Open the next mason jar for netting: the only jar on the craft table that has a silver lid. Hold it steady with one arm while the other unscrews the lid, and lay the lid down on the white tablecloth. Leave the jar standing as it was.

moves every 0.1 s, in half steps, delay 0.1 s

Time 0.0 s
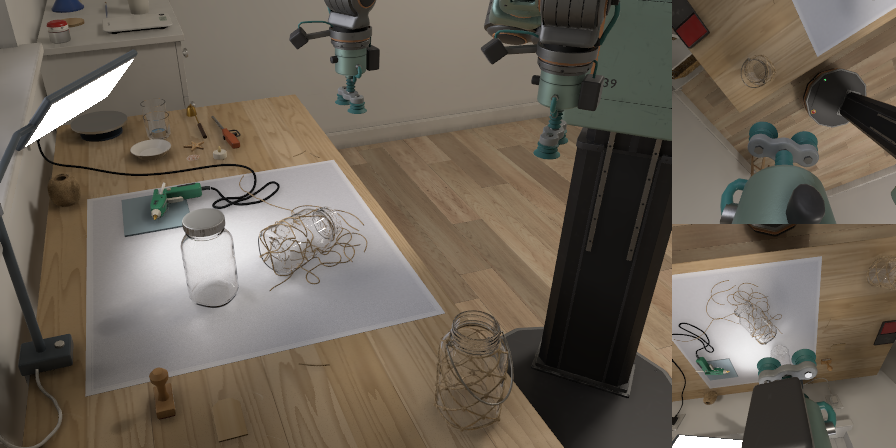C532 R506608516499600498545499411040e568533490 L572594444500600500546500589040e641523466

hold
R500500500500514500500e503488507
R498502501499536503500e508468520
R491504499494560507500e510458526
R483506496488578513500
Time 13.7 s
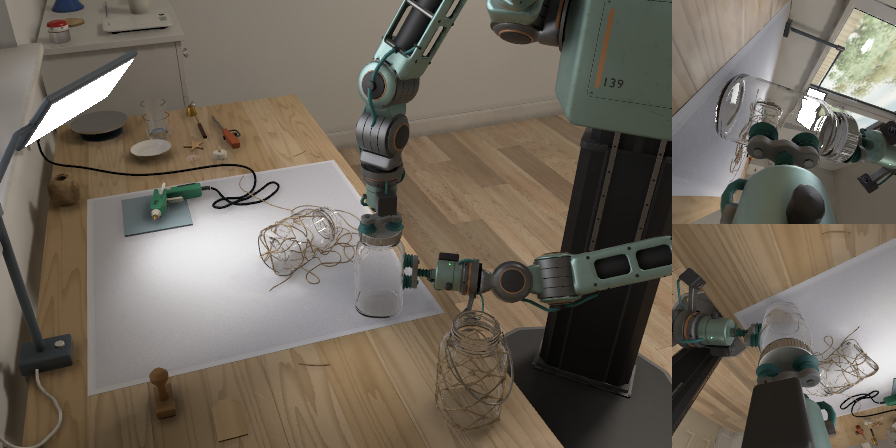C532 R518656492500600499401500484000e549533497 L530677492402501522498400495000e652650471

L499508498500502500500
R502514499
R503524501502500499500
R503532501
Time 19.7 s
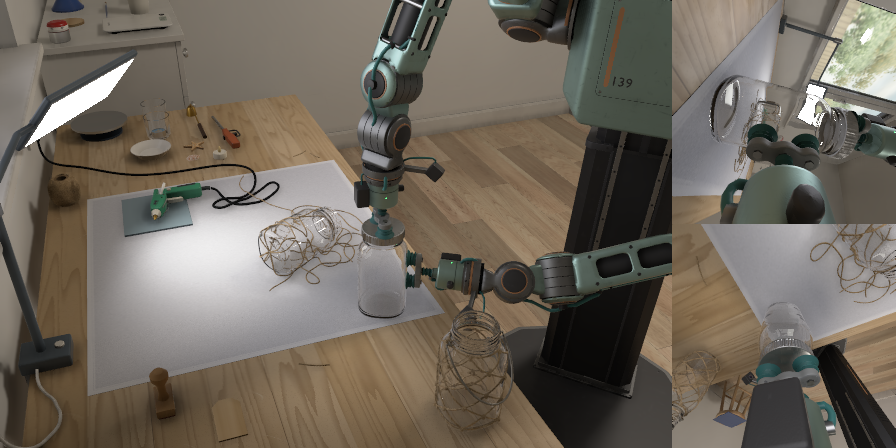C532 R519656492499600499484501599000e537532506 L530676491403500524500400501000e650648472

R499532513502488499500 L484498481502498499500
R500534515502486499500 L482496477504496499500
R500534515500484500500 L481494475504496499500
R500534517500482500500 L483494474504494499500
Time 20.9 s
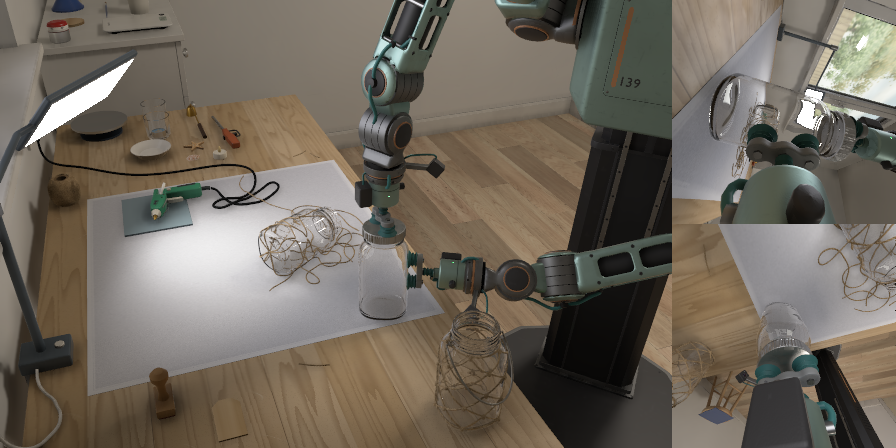C532 R519656492498600497471503596000e535533507 L531675490402500519500400501000e648649474

R495532515506482498500
hold
hold
L482500481
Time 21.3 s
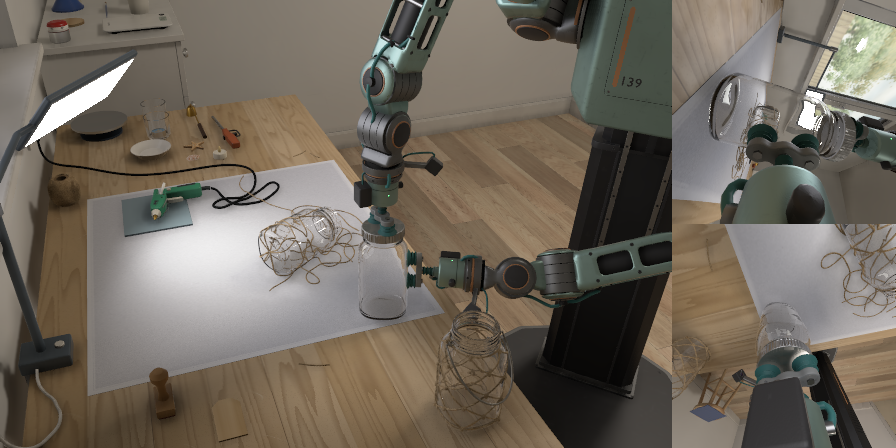C532 R519656492499600497467502594000e535533507 L530675490402500518500400502000e648649475

hold
R498530512506498500500 L481502486504502500500
R498528512506506500500 L483502490504504500500
R497526510504514499500 L485504495504506499500
R499524509504520499500 L487506501504506499500
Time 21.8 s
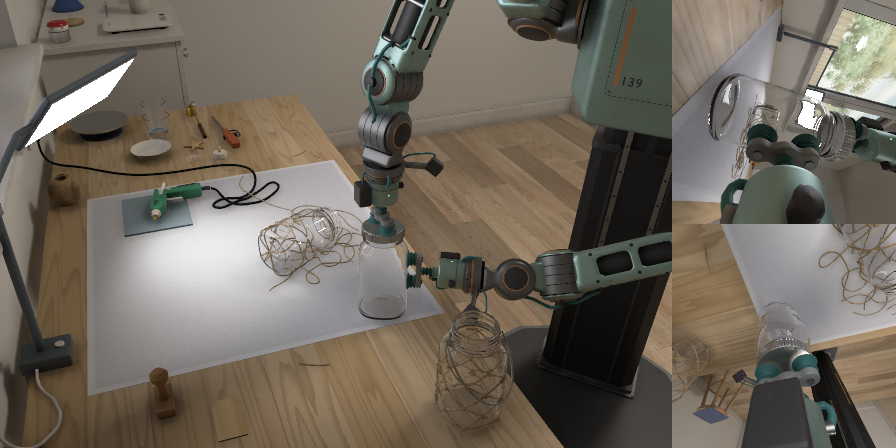C532 R519656493498600498472502596000e535533507 L530675490402500520501400501000e647648474

R498522505504522499500 L489506504
R498520501503520497500 L490508506501504497500
R497520497501516497500 L492508507499504498500
R497518497499514498500
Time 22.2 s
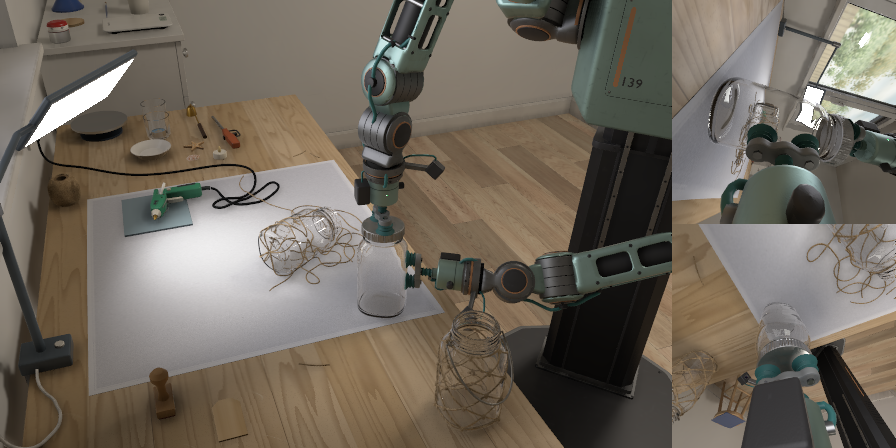C532 R519656494499600500485500599000e534533507 L530675490403500524500400499000e647647474

hold
R496516495
hold
R497514493
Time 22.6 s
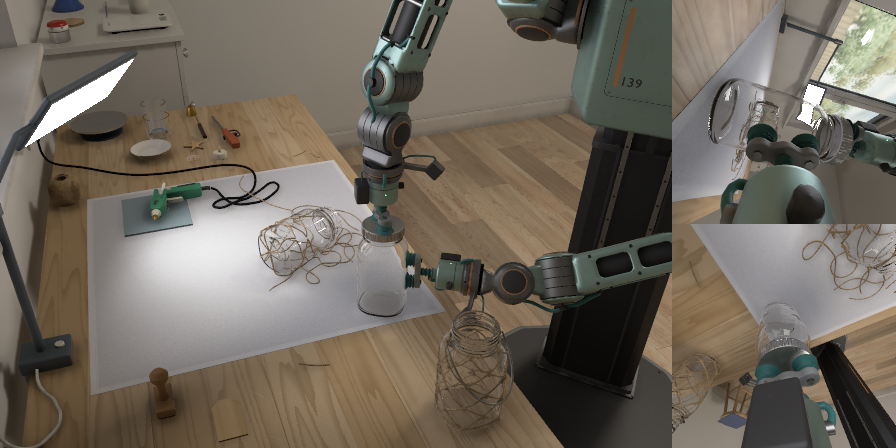C532 R519656494499600500488500599000e534533508 L530675490403500525500400498000e647647474

hold
R497512493
hold
hold
R496510495497502499500 L495506504496498500530
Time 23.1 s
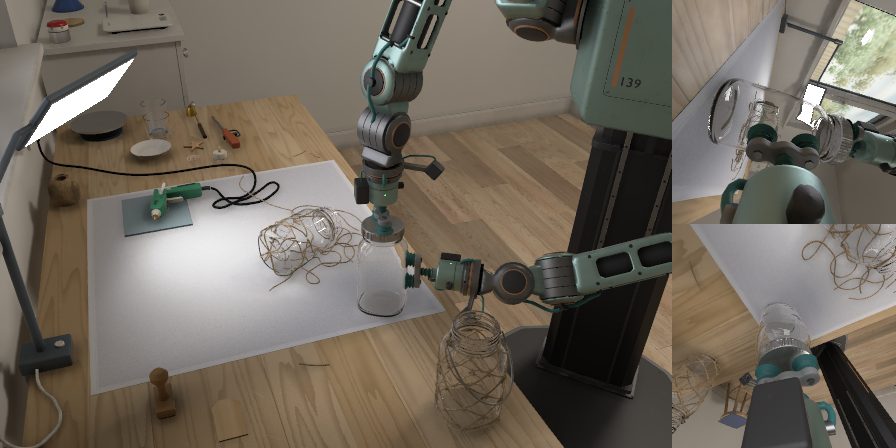C532 R519656494499600500488500599000e534532508 L530675490403500525500400498000e647647473

R497506497497500499500 L499504503
R497504497
R497502497500500500500 L500506500
L518502491
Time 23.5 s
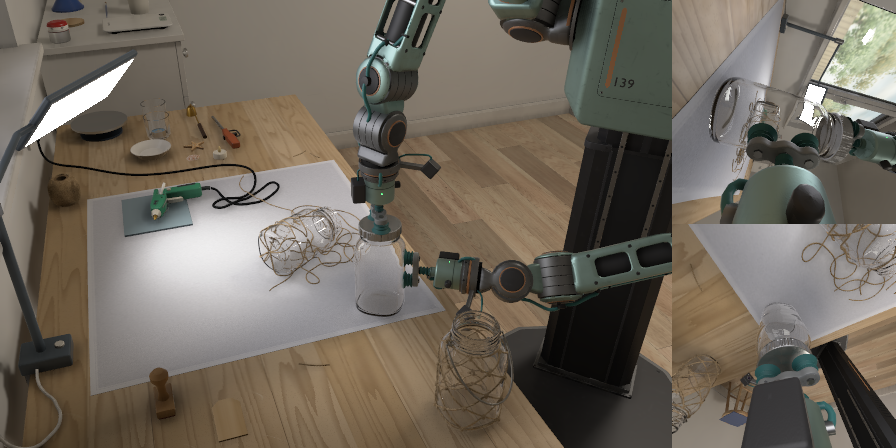C532 R516656495501600499488501599000e537530508 L528677492403502524499400500040e650648471

L547492479
R533502480 L573488468502498506500
L579494472499498509500
L571494482493496516500
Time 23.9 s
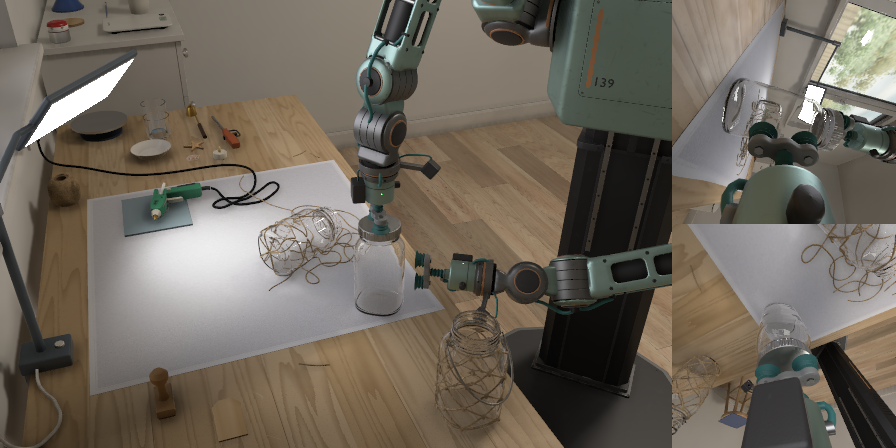C532 R520656493499600500488500599000e542529505 L541675487403499523502400500040e664651463

R489500511 L558498494487494522500
R495488509498500494500 L550498495484490530500
R514470498498500490500 L553496487481488538500
R532448487496500484500 L557494481480486541500
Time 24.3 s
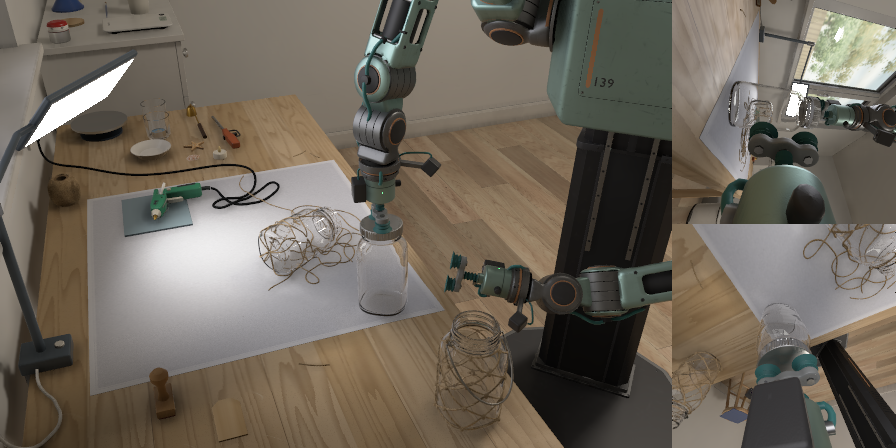C532 R519654494504600498488502599000e541526508 L553674486403481518521403513040e675656464

R538432487495500478500 L555496482480486541500
R537432491494500474500 L549496487480488541500
R536436492493500473500 L545496488482486540500
R540442488492500469500 L549496487482486540500
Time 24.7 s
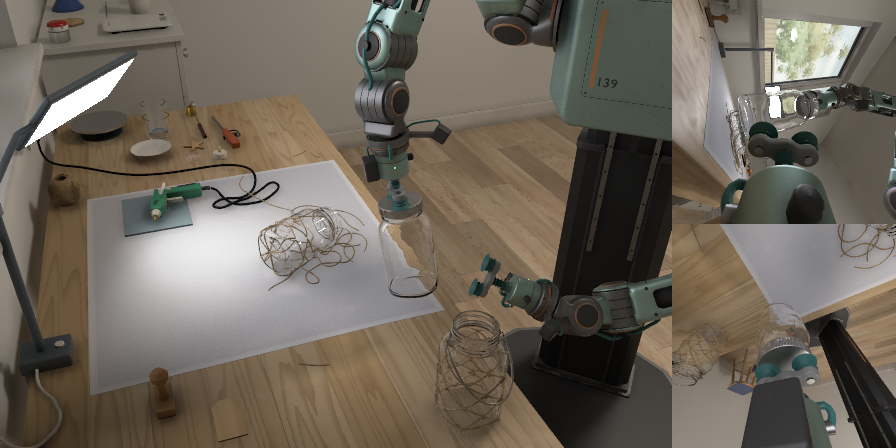C532 R528640491521598494489508599000e541517519 L564673482411456513545416530040e680660470

R547444483491498467500 L552494484480486541500
R548450485491498467500 L552494484480486541500
R547458488493500466500 L549494487480486541500
R545468488493500466500 L543490489481488538500
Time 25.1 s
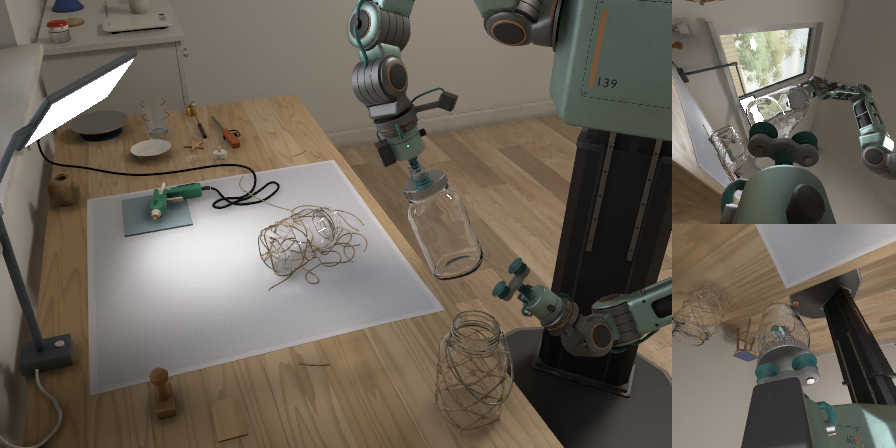C532 R538630488544589488493517598000e535514530 L576671478426434513563438547040e679664479

R542476487492498469500 L533484491484488535500
R536484488493498473500 L514478497488492524500
R529492491495498478500 L493474503494496513500
R515496494497500488500 L491482504
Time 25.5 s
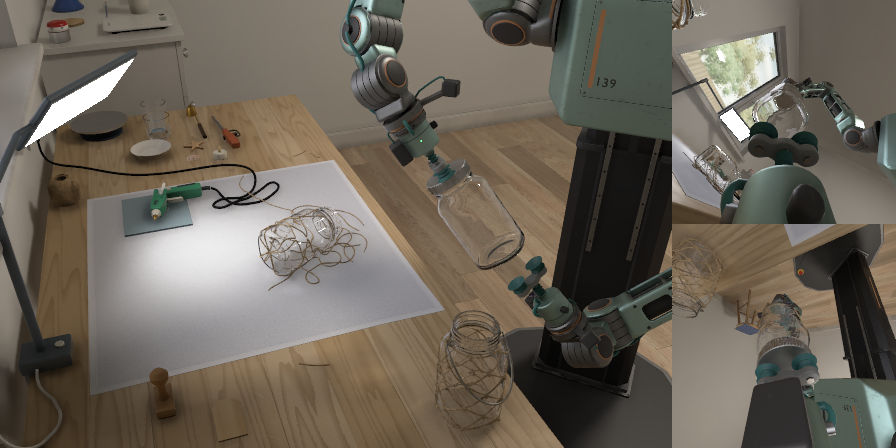C532 R546627486560578484496523597000e528518534 L579667477437424516569454555040e675664484

hold
hold
R503496501
hold
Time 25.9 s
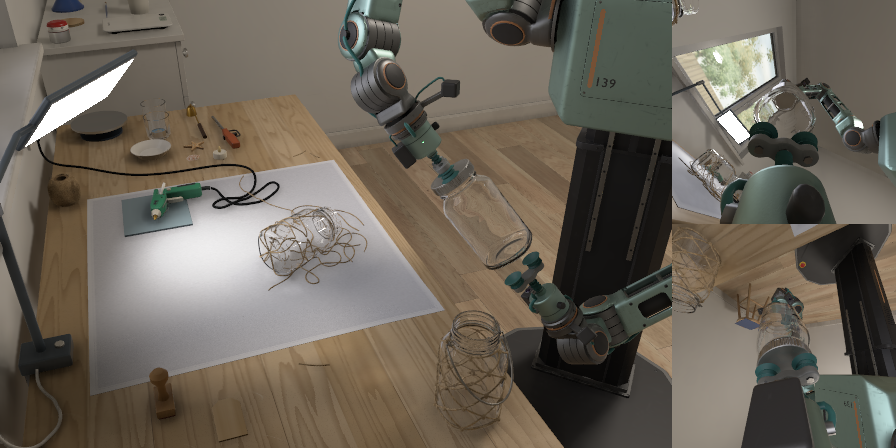C532 R546627485561577483496524597000e527519534 L579666478438423515570455556040e674664484

hold
R500496500501498497500 L500500500
L494492500
L484478502
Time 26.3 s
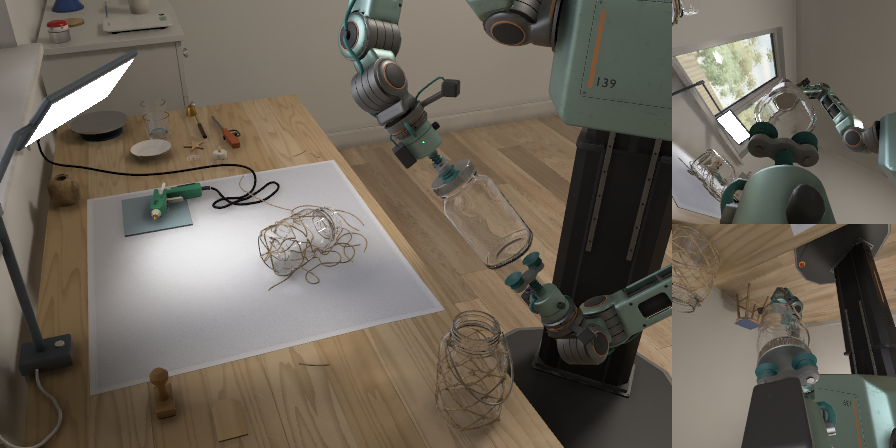C532 R546627485562577484496523597000e527519534 L578666478438423515570455555040e674664484

L476466505
L475464508
L477468507
L479472506
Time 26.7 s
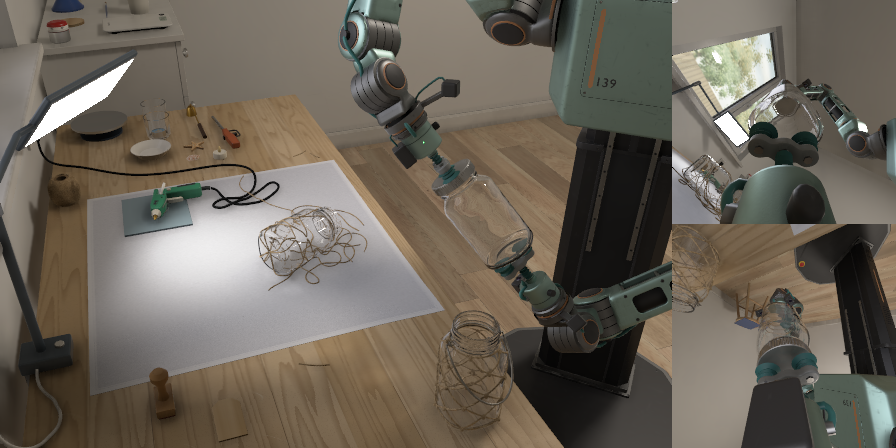C532 R546627485562577484496523597000e527519534 L572659479438423515570455556040e672662480

R503498501 L483476505500500500460
R504500500 L486480503
R508504499 L488482503
R512508497 L489480504
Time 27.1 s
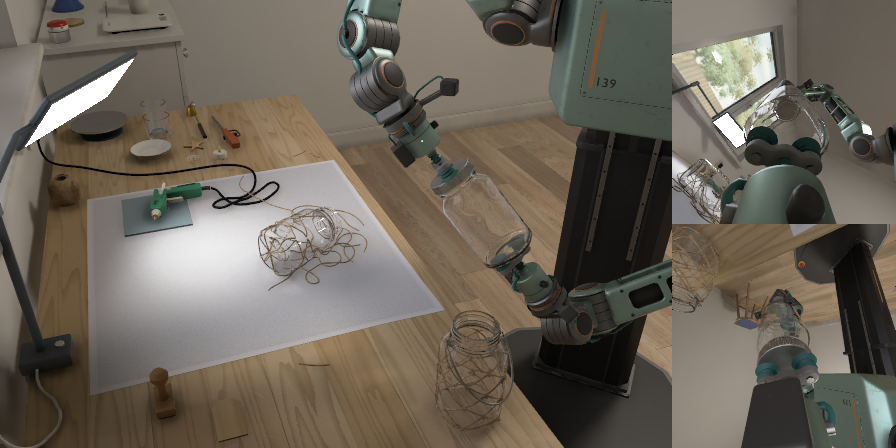C532 R546626485561577484496523597000e527519534 L570656479437424515569454556000e671662479

L489480504
R513510499
hold
hold
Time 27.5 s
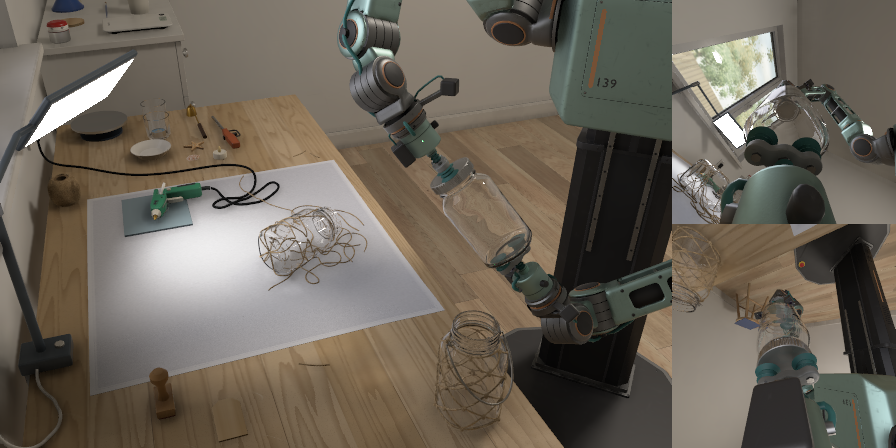C532 R546626485561577484496523597000e527519535 L570656479437424515569454556000e671662479

hold
R514514498 L485478506
R516516498 L483476507
R518516497496494500500
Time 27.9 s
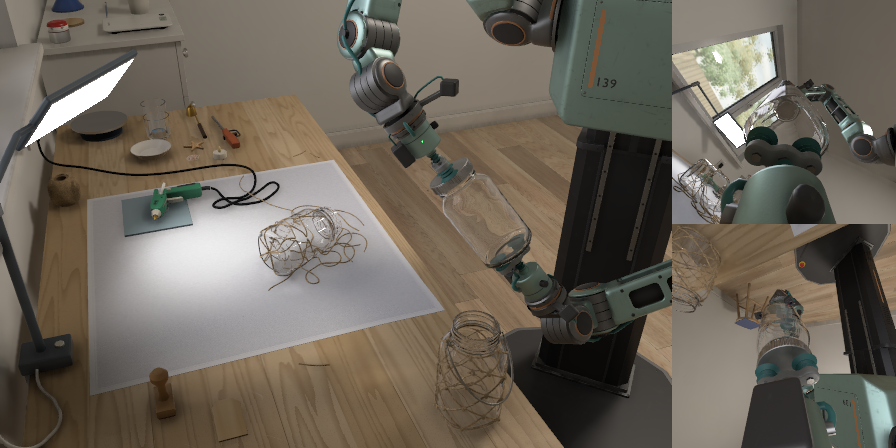C532 R546627485561577484496523597000e527519534 L570656479437424515569454556000e671662479

R518514497490488502500
R517514500484480502500
R517514500476470505500
R516514498469460508500
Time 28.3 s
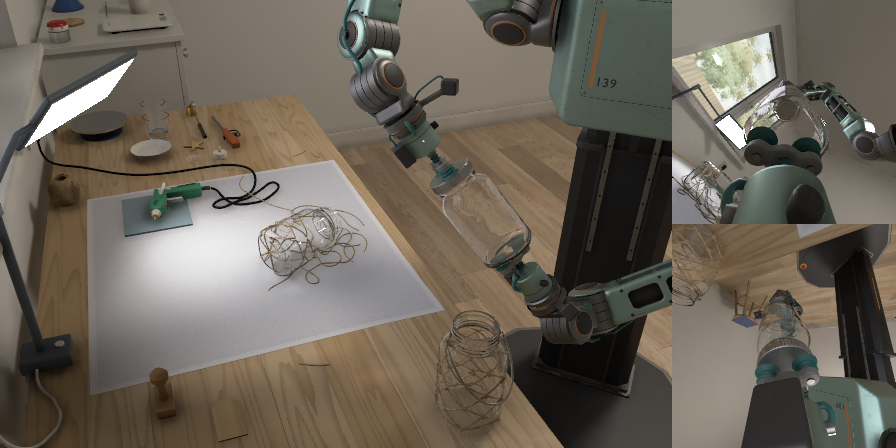C532 R546627485561577484485532594000e528519534 L570656479437424515568456558000e671661479

R516514498461450509500
R516514498451440511500
R516512498445432514500e516504465
R517512500440424516500e518504465 L485478506
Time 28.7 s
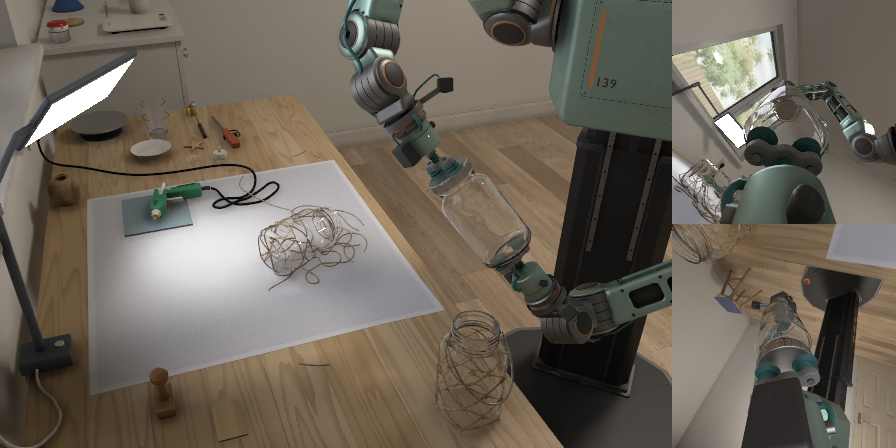C532 R546627485560578482447556564000e531517531 L570656479437424516569454556000e671661478

R517512500436420517500e512506471 L487480505
R515510500433416516500 L489480504
R513508499433416516500 L489482504
R511508500438418516500 L491486504
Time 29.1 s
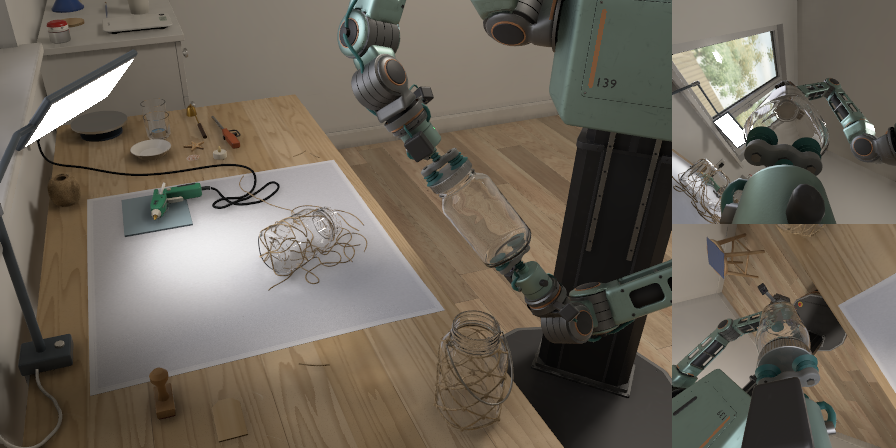C532 R546626485560577479420560493000e533517528 L570656479437424516569454556000e671662478

R509506501444426516500 L494488502
R509506501465452510500
R507506501
hold
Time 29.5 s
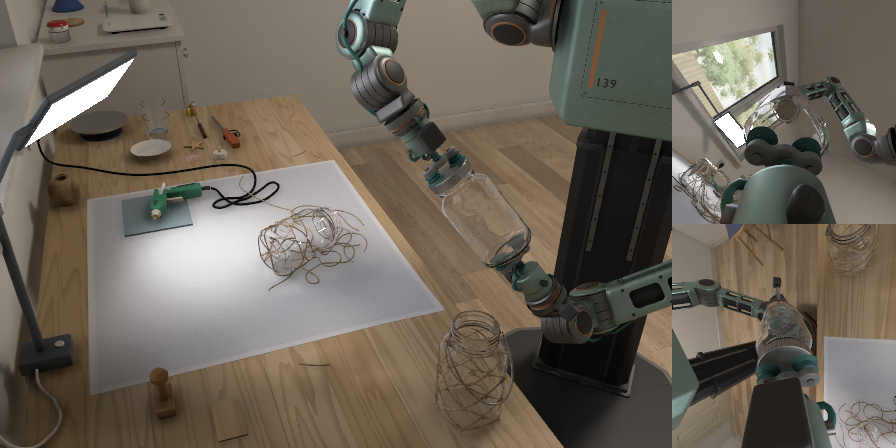C532 R546626485561577479425546452000e534517526 L570656479437424515569454556000e671662478

hold
R505504502 L498492501501502502530
R505502502 L502496499
hold
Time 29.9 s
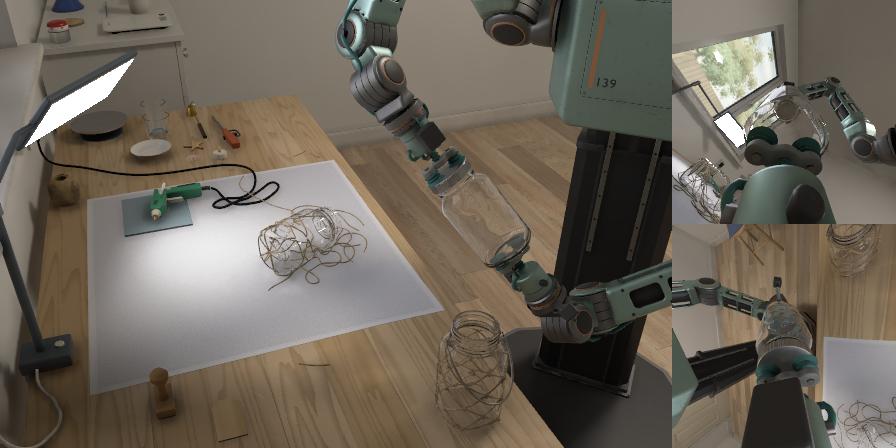C532 R546626485561577479426546451000e534517526 L570656479437424515569454556040e672662478

L502498499
L509510496
L521522494
R505500502505494496500 L533540491500500500500
